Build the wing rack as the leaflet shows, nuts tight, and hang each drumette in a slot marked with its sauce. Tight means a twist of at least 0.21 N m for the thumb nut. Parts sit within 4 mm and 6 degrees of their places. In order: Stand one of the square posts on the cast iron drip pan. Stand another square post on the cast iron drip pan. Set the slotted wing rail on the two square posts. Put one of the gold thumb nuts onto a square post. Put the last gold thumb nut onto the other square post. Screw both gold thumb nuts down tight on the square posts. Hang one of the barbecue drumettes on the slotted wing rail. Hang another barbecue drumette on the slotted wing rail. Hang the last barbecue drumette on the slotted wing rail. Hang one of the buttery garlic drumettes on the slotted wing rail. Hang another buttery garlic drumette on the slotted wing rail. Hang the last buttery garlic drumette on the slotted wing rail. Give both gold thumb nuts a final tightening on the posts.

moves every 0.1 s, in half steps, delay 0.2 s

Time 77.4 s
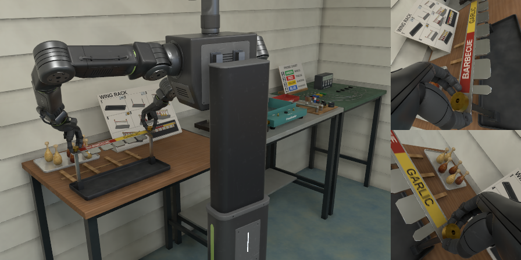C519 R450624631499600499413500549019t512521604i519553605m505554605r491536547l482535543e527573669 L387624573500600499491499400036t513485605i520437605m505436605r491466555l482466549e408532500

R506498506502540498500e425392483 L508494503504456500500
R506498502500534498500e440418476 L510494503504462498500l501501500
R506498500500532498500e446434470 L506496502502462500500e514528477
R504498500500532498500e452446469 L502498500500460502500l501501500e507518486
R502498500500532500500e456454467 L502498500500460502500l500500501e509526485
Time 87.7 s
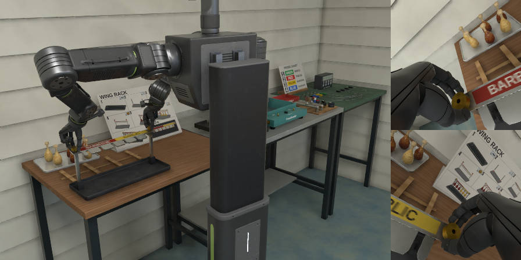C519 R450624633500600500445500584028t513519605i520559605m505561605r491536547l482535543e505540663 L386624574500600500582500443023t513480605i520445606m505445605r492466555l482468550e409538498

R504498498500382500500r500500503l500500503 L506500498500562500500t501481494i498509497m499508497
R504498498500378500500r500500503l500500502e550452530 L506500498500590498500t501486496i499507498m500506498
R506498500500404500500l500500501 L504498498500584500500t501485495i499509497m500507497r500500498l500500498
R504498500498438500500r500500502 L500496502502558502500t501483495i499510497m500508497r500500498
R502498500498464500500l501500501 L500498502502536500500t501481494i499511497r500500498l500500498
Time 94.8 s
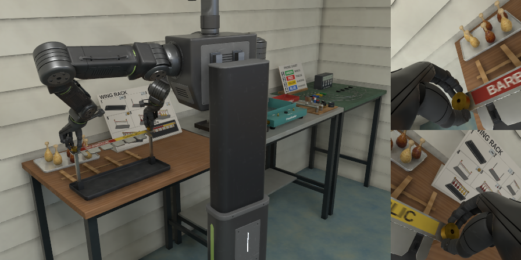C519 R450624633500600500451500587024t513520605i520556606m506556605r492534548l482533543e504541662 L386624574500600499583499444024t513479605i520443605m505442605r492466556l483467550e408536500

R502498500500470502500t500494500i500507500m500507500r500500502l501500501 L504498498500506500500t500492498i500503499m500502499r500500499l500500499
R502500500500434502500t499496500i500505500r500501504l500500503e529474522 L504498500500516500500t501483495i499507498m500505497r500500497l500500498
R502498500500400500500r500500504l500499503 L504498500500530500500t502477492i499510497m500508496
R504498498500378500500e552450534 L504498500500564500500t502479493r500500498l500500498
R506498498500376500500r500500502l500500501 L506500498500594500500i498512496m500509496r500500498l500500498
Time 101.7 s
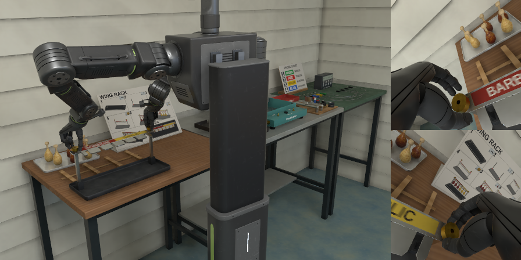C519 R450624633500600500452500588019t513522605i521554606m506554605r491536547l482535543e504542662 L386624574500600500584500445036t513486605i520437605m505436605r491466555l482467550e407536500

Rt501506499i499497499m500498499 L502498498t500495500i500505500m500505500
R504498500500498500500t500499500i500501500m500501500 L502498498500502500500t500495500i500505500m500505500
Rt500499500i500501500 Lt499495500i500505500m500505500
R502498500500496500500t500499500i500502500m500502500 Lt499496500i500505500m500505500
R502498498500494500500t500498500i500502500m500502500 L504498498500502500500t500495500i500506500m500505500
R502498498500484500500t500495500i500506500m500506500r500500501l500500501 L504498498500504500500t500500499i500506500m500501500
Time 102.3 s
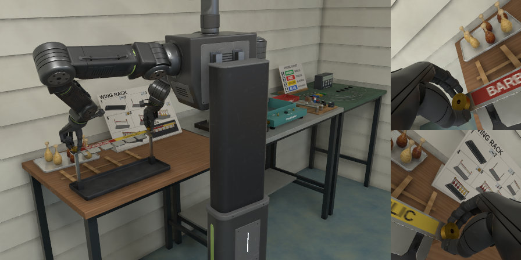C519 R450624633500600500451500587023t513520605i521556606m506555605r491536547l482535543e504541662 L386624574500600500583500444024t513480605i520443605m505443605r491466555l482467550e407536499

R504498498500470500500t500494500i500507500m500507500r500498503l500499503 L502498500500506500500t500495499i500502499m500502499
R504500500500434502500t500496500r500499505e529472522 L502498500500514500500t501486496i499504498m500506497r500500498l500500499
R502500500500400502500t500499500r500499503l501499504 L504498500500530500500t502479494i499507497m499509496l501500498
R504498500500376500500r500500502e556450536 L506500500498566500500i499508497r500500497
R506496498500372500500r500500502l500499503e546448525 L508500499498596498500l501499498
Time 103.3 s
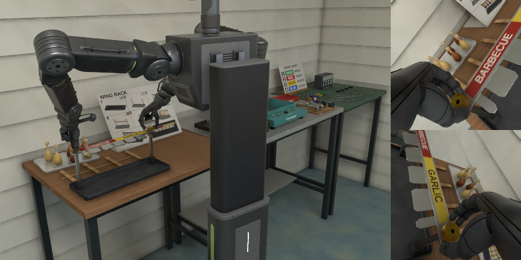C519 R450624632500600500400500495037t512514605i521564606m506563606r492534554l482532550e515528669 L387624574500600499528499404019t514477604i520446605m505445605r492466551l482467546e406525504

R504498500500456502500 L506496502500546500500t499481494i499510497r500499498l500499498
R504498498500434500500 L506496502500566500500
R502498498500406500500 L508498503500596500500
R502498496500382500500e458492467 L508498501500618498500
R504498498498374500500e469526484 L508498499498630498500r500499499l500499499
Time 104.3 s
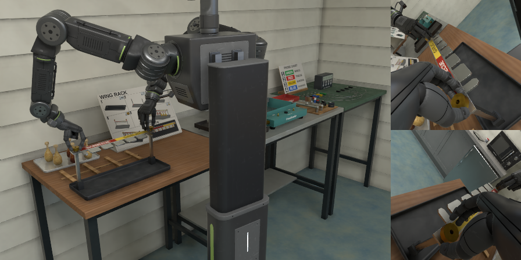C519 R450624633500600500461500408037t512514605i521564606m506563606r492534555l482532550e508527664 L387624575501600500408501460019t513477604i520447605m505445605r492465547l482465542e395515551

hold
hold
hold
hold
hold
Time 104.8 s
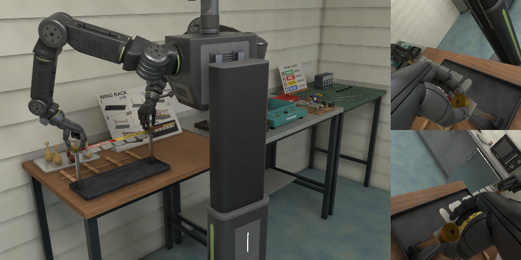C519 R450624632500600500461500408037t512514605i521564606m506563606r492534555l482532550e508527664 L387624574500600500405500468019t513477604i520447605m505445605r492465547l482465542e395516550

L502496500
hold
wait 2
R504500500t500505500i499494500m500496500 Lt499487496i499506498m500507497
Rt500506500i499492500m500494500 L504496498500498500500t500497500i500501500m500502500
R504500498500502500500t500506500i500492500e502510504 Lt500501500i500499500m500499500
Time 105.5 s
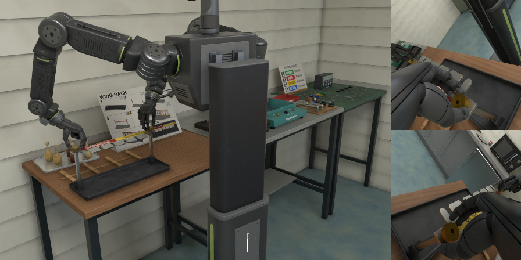C519 R450624632500600500460500408034t513515605i520562606m506563606r492534555l482532550e508527664 L387624575500600500405500468019t512477604i520447605m505445605r492465547l482465542e395516550

Rt500506500i500492500m500494500e505514508 L504496498500496500500t500501500i500498500m500499500
R502498498500502500500t500506500i500492500m500494500 L504496500500496500500t500501500i500498500m500498500
R502498500500502500500t500501500i500497499m500494500 L504496500500494500500t500502500i500498500m500498500
R502500500500504500500t500507498i499495498m500498499 L502498500500484500500t500506500i500493500m500494500r500500501l500500501
R504500500500506500500t501516495i498492497m499495497r500500498l500501499 L502498498500470500500i500493500r500500503l500502504
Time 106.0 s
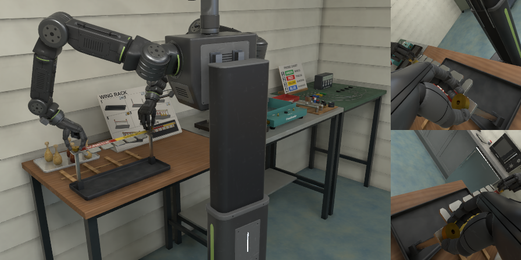C519 R450624632500600500459500409022t513520606i521554607m506555606r492534555l482532550e509528665 L387624574500600500406500466024t512480605i520444605m505442606r492465547l482465542e395516550

R504500498500514500500t502524492i498489496m499492496l501500498 L502498498500434502500r500501503l500501503
R504498498500530500500t503523492i498488496m499490496r500500498l501500498 L504498500500400502500t500501500r500501505l501502503
R504498498500566500500i498487496r500500498l501500498 L504498500500376500500l501501504e514486411
R504498500500598500500r500500498l501500498 L504498498500372500500r500501504
R504498502500604500500r500500498l500500498 L502498498500388500500r500500502
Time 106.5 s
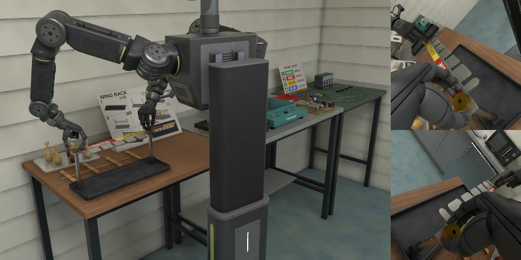C519 R450624632500600500442500419019t512522604i520553606m505555605r492534553l483533547e510526665 L387624575500600500440500420036t512485605i520437605m505437606r492466553l482468547e397514537

R504498502500592500500 L504498498500406500500m501500500r500500502
R504498502500582502500r500500498l500500498 L502498498500418502500i499499500l500500501
R502498502502572502500 L502498498500428502500
R504498502502562500500e498506500 L506500498500440500500
R504498500502552500500r500501498l500501499e502518506 L508500501500448498500
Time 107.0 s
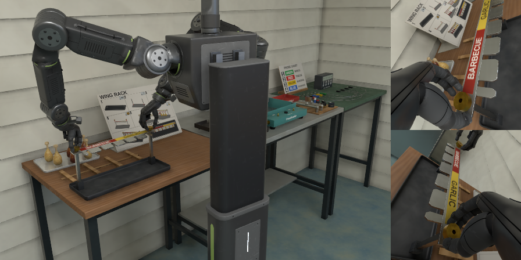C519 R450624633500600499404499472019t512523604i520553606m505555605r492534550l482533545e511522665 L386623574500600500506500400036t512485605i520437605m506437606r492466556l482468550e403518513

R504498500500550500500e507530513 L508500503500452500500e524560442
R504498500500548500500e509536517 L506498504500452502500
R504498500500556500500e507550517 L504498504500446502500
R502498500500580500500e507588519 L502498502500420502500
R504498500500608500500 L502496500500402502500
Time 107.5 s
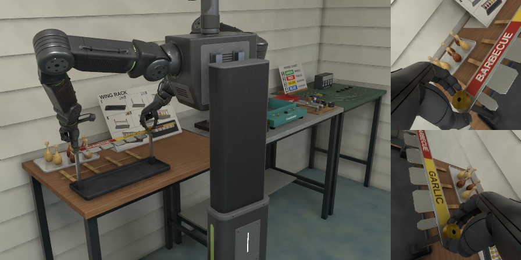C519 R450624633500600500402500519019t512523604i520553606m505555606r492535548l482534544e513529668 L387624574501600499550499413036t512485605i519436605m506437606r492466556l482468550e409530499

R506498500500626498500e460578477 L500494500502424502500
R506498498500622500500e433534451
R504498496502582500500e443506452
hold
hold
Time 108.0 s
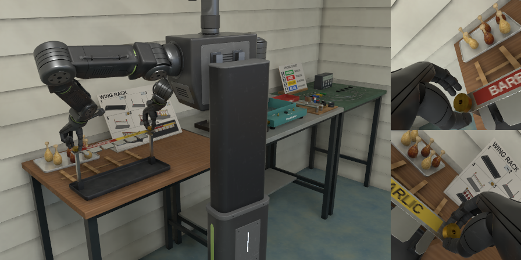C519 R450624633500600499444501583019t512523604i520553606m505555606r492535548l482534544e505542663 L386623575500600500583500445036t512485605i519436605m506437606r492466556l482468550e407535500

hold
hold
hold
hold
R500496498 L502500498
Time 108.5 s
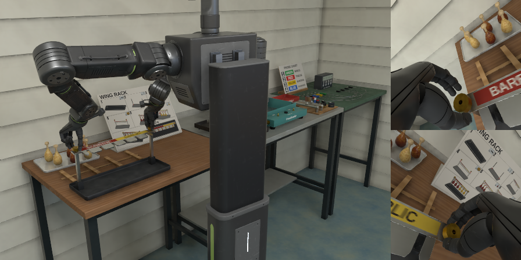C519 R450624633500600500452500588019t512523604i520553606m505555606r492535548l482534544e504542662 L387623575500600500583500445036t512485605i519436605m506437606r492466556l482468550e407535500

L502502498
hold
L504500498
hold
hold
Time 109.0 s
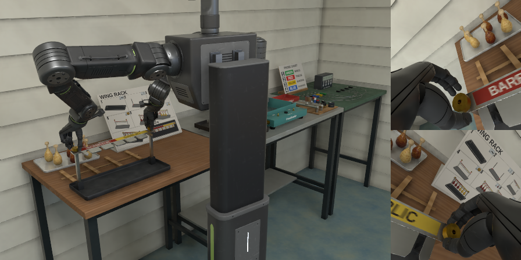C519 R450624633500600500452500587019t512523604i520553606m505555606r492535548l482534544e504542662 L386624574500600500583500445036t512485605i519436605m506437606r492466556l482468550e407536500

Rt504520493m500490495r500501499 Lt500499500m500501500
Rt502510498i499494498m500495498 Lt500494500i500505500m500506500
Rt499500500i500501500m500500501r500499500 L504498500
Rt499499500m500501500r500499501 Lt500495500m500506500
R504498500500498500500t500499500i500502500m500502500 Lt500495500i500504500m500506500
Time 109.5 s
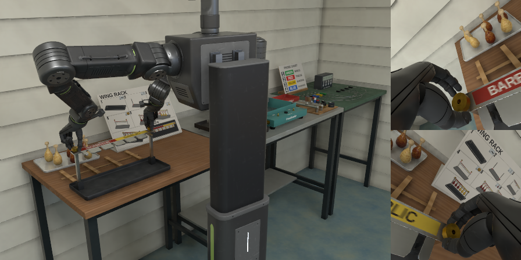C519 R450624633500600500451500587022t512520605i520554606m505556606r492535548l482534544e504542662 L387624574500600500583500445026t512480605i519440605m506442606r492466556l482468550e407536500

R504498500500496500500t500499500i500502500m500502500 L504498500500502500500t500498500i500504500m500506499
R504498500500492500500t500498500i500503500m500503500 Lt500501500i500504500m500501499
R502498500500484500500t500493499i500510499m500507499r500500502l500499503 L504498500500504500500i500504500
R502500498500470500500t500494499i500508499r500500503 L504498498500506500500i500505500
R502500498500434500500t501497500e529474522 L502498498500516502500t500497500i500501500
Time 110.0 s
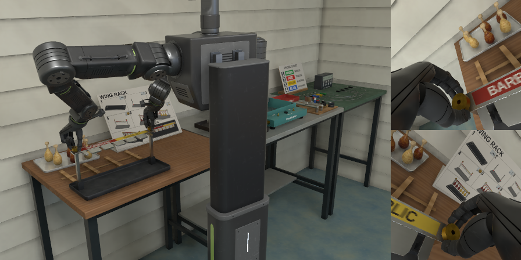C519 R450624633500600500445500584033t512516604i520561606m505562605r492534549l482533545e504541663 L387624574501600500582499443024t512481605i520446605m506444605r492466556l482468550e407535500

R502498498500400500500t501500500m500501500r499501503l500500503e546458533 L502498498500530502500t501489498i500502499m499504499r500500499l500499499
R504498498500376500500i499500500r500500503e552448534 L504500498500566500500t502482496i499505498m499507498r500500497l500500498
R506496498500374500500t500501500r500500503l500500503 L506500498498596498500t501483495i499507497m499508497l501500498
R506498500500396502500 L504498498500594498500i499508498m500509497r500500497l501500498
R504498500498424502500e518468505 L500496498502572500500t500483495i499509497m500510496l501500498
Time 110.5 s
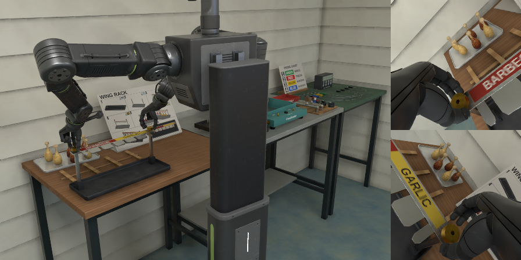C519 R450624632500600501402500519037t513515604i520564605m505564605r492534554l482533549e513532668 L387624574501600498550498413020t513478605i520446605m505445605r492466553l483467548e409531499

R502498500498444500500r500499501 L498496500504554500500t501481494i499510497m500511496r500500498l500500498
R504498498498450500500 L498496500502548502500r500500498l500500498
R504496500500452500500 L502496502502548500500t500480493r500500498l500500498
R504498500500440500500 L506496502502560500500i498510497r500500498
R502498500500416500500 L508498503500586500500
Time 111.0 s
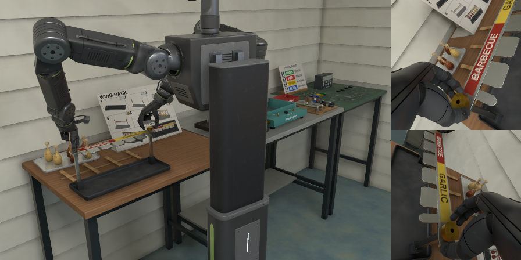C519 R449624632500600501403500474036t513515604i519564605m505564605r492534555l482533550e515526668 L386624574500600500508500400019t514478604i520446605m505445605r492466550l482467545e403518513

R502498498498390500500e458484465 L508498501500612498500r499499498l500499499
R502498496498374500500e466512478 L508498501498626498500
R508500501500386498500e475534490 L508498499498632498500
R510502505502428498500e488532499 L506498496498634498500
L506496496498616498500r500499499l500499499
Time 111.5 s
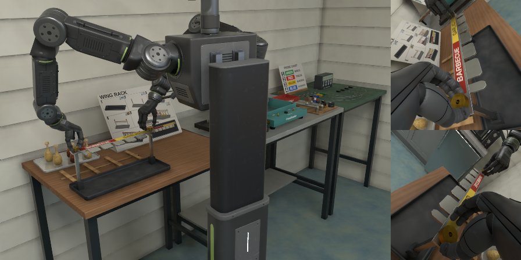C519 R449624632499600499448499414036t513515604i519564605m505564605r492534555l482533550e508525663 L387624575499600501435500424019t513478604i519446605m505445605r491465548l482466544e396514540

L504496496498572500500
L504496498498532500500
hold
L502498496t498485496i499507498m500508497r500499499
Lt498487497
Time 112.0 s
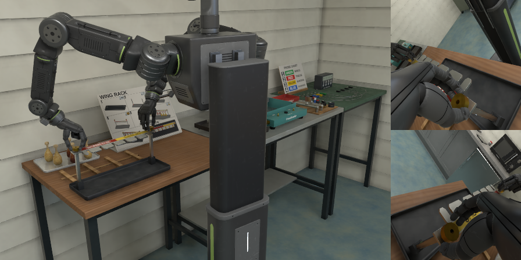C519 R450624632500600500460500408036t513515604i519564605m505564605r492534555l482533550e508527663 L387624574501600500405501468019t513478604i519446605m505445605r491465547l482465543e395516552

hold
Lt500486496i499506498
hold
Rt500504500i500496500m500496500 Lt500491498i500503499m500505498
Rt500505500m500495500 Lt500499500i500501500m500501500
R504498498i500495500m500495500e504506504 L504496500500498502500t500501500i500499500m500499500
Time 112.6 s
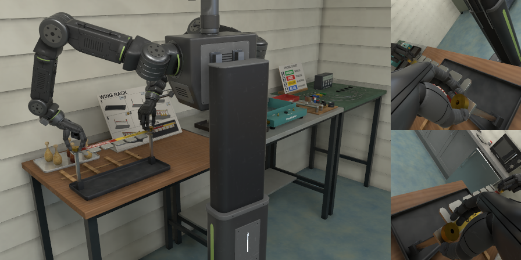C519 R450624632500600500460500408035t513516604i519563605m505563605r492534555l482533550e508527663 L387624574501600499405500468020t511479604i519447605m505445605r492464547l482465543e395516552

Rt500504500i500495500m500495500e504512506 Lt500501500i500499500m500499500
R504500498500502500500t500504500i500495500m500495500 L504498500500496500500t500502500i500498500m500498500
Ri500495500m500495500 L502498498500496500500t500502500i500497500m500497500
R504500498500504500500t500499500i500497500m501500500e504506504 L502498498500492500500t500506500i500492500m500493500r500501502l500500501
R502498498500504500500t501507499i500498499m500498499e506508506 L502498498500482500500t501504500r500501503l500501503
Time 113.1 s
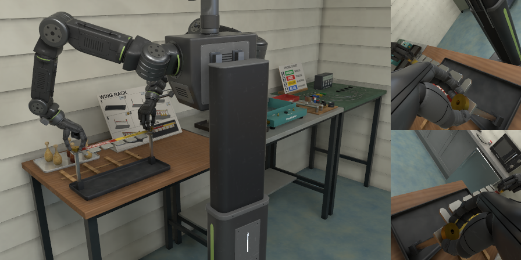C519 R450624632500600500460500408023t513520605i520556605m505556605r492534555l482533550e509528664 L387624574500600499406500466025t511482605i520445605m505443606r492464547l482465543e395516551

R504498500500508500500t501516496i499495498m500494497r500500498l501500498e504504504 L504498500502460500500i500495500r500502506l501502504
R504498500500518500500t502519495i499493498m499492497 L504498500502422502500t501500500r500500504l501501504
R504498500500540500500i499492498r500500497 L504498500500392502500r500500502l500500503
R502498498500576500500t502517495i499491498m500490497l501500498 L502498498500374500500r500500502l500500502
R502498498500600500500t502518494m500490496r500500498 L502498498500376500500
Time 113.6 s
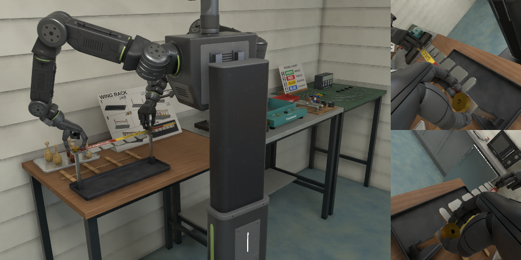C519 R450624632500600500452500412020t513523604i520555605m505556605r492533553l482533548e510527665 L387624575500600500422500437036t512486605i520437605m505437606r492465552l482467547e396514541

R504498500500600502500t502520493i499490497m500489496r500500498l500500498 L504498498502394500500r500500502l500500501
R504498502500586502500r500500498l500500498 L504498498500414500500l500500501
R502498502500576500500r500500498 L502498498500424500500r500500501
R502498502500568500500r500500498l500501498e494500496 L502498498500434500500
R504498500502558500500e500512504 L506500498500444500500r500501501
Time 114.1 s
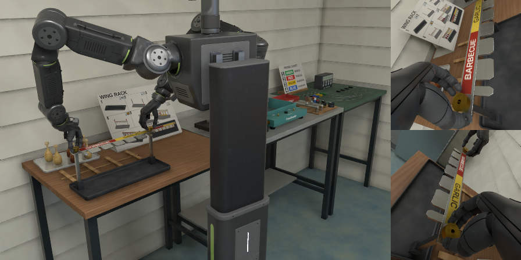C519 R450624632500600500407500462020t513523604i520555605m505556605r492533550l482533545e511522664 L386624574500600500496500400036t512485605i520437605m505436606r492465554l482467549e401516518

R506498500502550500500 L508500501500450500500
R504498500502548500500r500501499l500501499e505528512 L508498505500454500500e526560440
R504498500500548500500e507538515 L504498506500454502500e514542467
R502498500500552500500e507550517 L502498502500448502500
R502500500500576500500e509584521 L502498502500424502500
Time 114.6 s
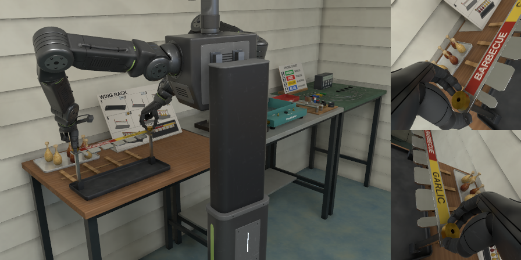C519 R450624632500600500400500506020t513523604i520554605m505556605r492534548l482534543e512526667 L387624574501600500539499408036t512485605i520437605m505436606r492466556l482467550e408529500

R504500500500604500500t503520493r499501499 L502496500500402502500
R506500500500624500500 L502496500500422502500
R504498498500624500500e433538451 L500496500500458502500
R502498498502586500500e441504452 L500498498500488502500
R502498496504542500500
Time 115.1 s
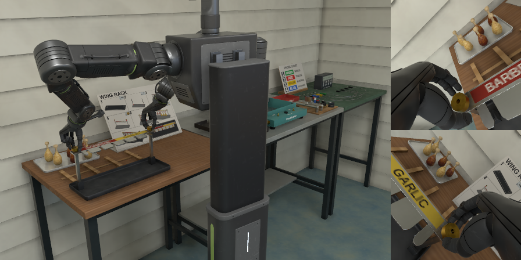C519 R450624633500600499429501571020t513523604i521555605m505556605r491535547l482535543e508542665 L387624574501600500582499443036t512485605i520437605m505436606r492466556l482467550e407536500

hold
hold
hold
hold
hold
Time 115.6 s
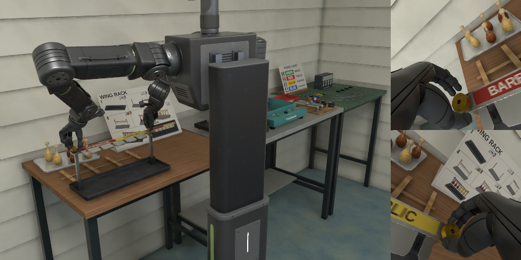C519 R450624633500600500452500588020t513523604i520555605m505555605r491535547l482535543e503541662 L387624574500600500584500445036t512485605i520437605m505436606r492466556l482467550e407536500

R502498500t501510498i499495499m500494498 L502500498t500494500i500505500m500506500
Rt499500500i500500501m500499500
Rt500499500i500501500m500501500 Lt500494500i500505500m500506500
R504498500498498500500t500499500i500502500m500502500 L504500500500502500500t500495500i500505500m500506500
R502500498498496500500t500499499i500502499m500502499 Lt500495500i500505500m500506500
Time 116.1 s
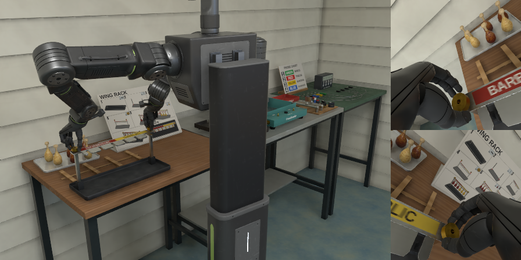C519 R450624633500600501451500587022t513521605i521555606m506556606r491535547l482535543e504541662 L386624574500600500584500445027t513481605i520441605m505442606r492466556l482467550e407536500

R502500498500492500500t500498500i500503500m500503500 L502498500500502500500t500500499i500505500m500501499
R502500500500484502500t500494500i500507500m500506500r500499503l500500501 L502498498500504500500t501494498i500501499m500503498
R504498500500470502500t500495500l500499504 L502498498500506500500t501485496i499504498m500506497r500500498l501500499
R504498500500434500500r500501504e529472522 L504498500500516500500t502477493i499508497m500510496l501500498
R504498498500400500500i499501500r500500505l500499502 L504498500500530500500t502478493i499510497m500511496r500500497
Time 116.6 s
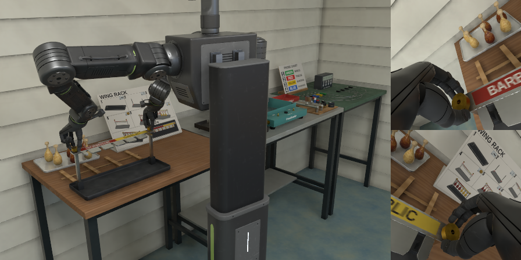C519 R450624633500600500445500584032t513517604i521561606m506562605r491534549l482535544e505540663 L386624574500600500582500443022t513479604i520445605m505445605r492466555l482467550e407535500

R504498498500376500500l500500501e552450534 L506498498500566500500l500500498
R504498498500374500500r500499503l500500501 L506500498500596498500r500500498l500500498
R504496500500396502500 L504498498500592500500r500500498
R504496500498426502500r500500501l500500501 L500496500502570500500r500500498l500500498
R502498500498446500500l500500501e506472498 L498496500502552500500
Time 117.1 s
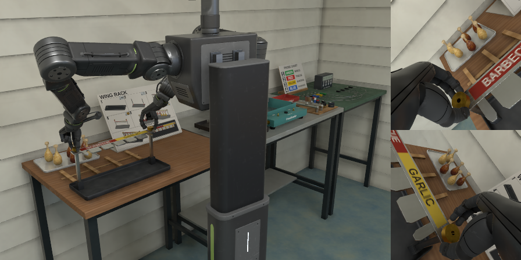C519 R450624632500600501401500512036t513515604i520564606m506563605r491534555l481534548e515531669 L387624574501600498544498410019t513477604i520445605m506445605r492467552l482467546e408529500

R504498500498454500500 L500496500502546500500r500500498l500499498
R504498500500454500500l501500501 L504498502502544502500
R504498498500448500500 L506498502502552500500
R504498498500424500500 L506496500502576500500t500480493r500499499l500499499
R502498498500398500500l500500501e459476463 L508498501500604498500
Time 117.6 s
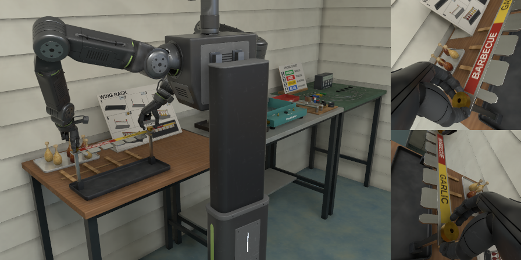C519 R450624633500600500404500472036t513515604i520564606m506563605r491534555l482533549e515526668 L386624574499600500506500400019t514477604i520445605m506446605r492467549l482466544e402517516

R502498498500378502500e460502471 L510498501498624498500
R506500500500378498500l500499501e471530486 L508500499496632498500r500499499
R510500505500414498500 L506498496498632498500
L506498494498624500500
Rt499501500 L506498494498586500500
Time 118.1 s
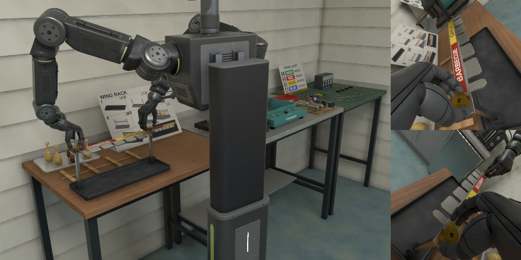C519 R449624632499600500451499413037t513514604i520564606m506563605r492534555l482533550e508526663 L387624575500600500431500427019t514477604i520445605m506446605r492465548l482465543e396514544

L504498494498542500500r499499499
hold
L500496496500502500500
hold
R502500500
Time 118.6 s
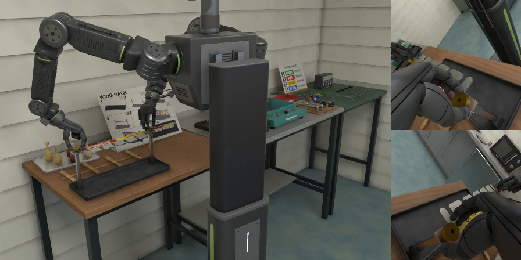C519 R450624632500600500460500408036t512515604i520564606m506563605r492534555l482533550e508527663 L387624574501600500405500468019t514477604i520444605m506446605r491464547l482465543e395516552

L504498500
hold
hold
R504500498
hold
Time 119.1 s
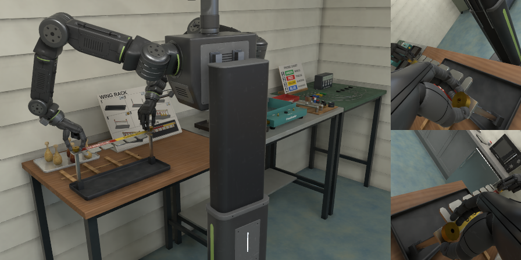C519 R450624632500600500460500408036t512515604i520564606m506563605r492534555l482533550e508527663 L387624574500600500405500468019t513477604i520445605m506446605r491464547l482465543e395516552

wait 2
Rt500502500i500497500m500497500 Lt500485496i499508498m499507497
Rt500504500i500494500m500495500e502510504 Lt500495499i499503499m500503499
Rt500504500m500495500 L504498498500498500500t500501500i500499500m500499500
Rt500504500i500494500m500495500e506510506 Lt500501500
R502498498500502500500t500504500i500494500m500495500 L504498498500496500500t500501500i500498500m500498500
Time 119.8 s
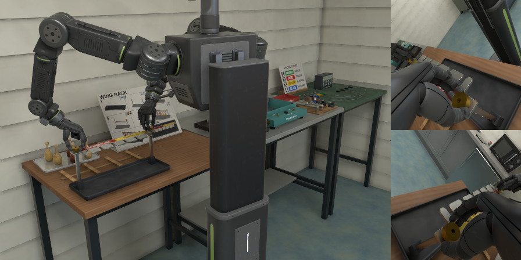C519 R450624632500600500460500408027t512519604i520558606m506559605r492534555l482533550e508528664 L387624574500600500406500467023t514479604i520443605m505444606r491464547l482465543e395516551

Ri500494500m500494500e504512506 L502498498500492500500t500502500i500498500m500498500
R502500498500504500500i500498499m500498499 L502498500500484500500t500505500i500494500m500493500r500501501l500500501
R504500498500506500500t501511498i499495498m499496498r500500499l500500498 L502498500500470500500t500505500m500493500r500502503l500501503
R504500500502516500500t502519494i499492497m499493496r500500497l501500498 L504498500500434502500t499504500r500501505
R504498500500530500500t502521493i499490497m499491496 L502496500500400502500l501502504e509484428
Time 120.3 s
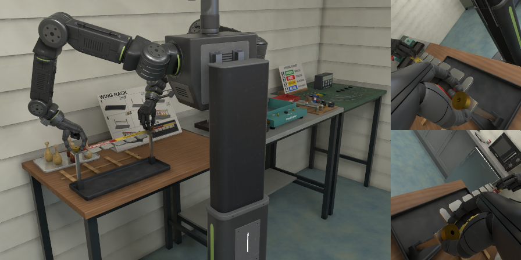C519 R450624632500600500458500409022t512520604i520555605m505555605r492534555l482533550e509529665 L387624574501600499409500458033t513483604i521438605m505438606r491465548l481465544e395516549

R504498498500566500500i499488496m500490496r500500498l501501498 L504496498502376502500r500500502l501501503
R504498498500596500500t503519494r500500498 L502498498502372500500i499500500r500500502l501501503
R506498500500600500500r500500498l500500498 L504498498500390500500
R506498502502588500500r500500498l500500498 L504498498500412500500r500500502
R504498502500574502500 L502498498500426500500r500500502l500500501
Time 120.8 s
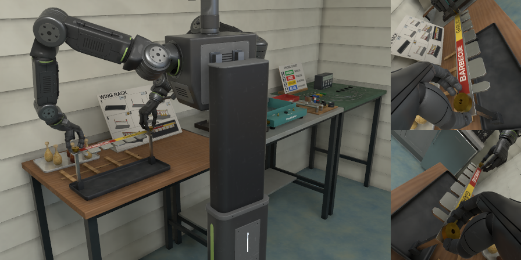C519 R450624632500600500419500442019t511522604i521554605m505555605r492534551l482533547e511523665 L387624574500600500473500404036t513485604i520437605m505436606r491466553l482467549e398513529

R502498502500568502500t505520494r500500498l500501498e496494496 L502498498500432500500
R504498500500558500500e500504502 L504500498500442500500
R504498500502550500500 L508500501500452500500
R504498500502544500500t504517495i497489497m500493498r500501498l500501499e501524508 L510500503500458500500
R504498500500544500500t504513496i497491497m500494498e505532512 L508498505500458500500
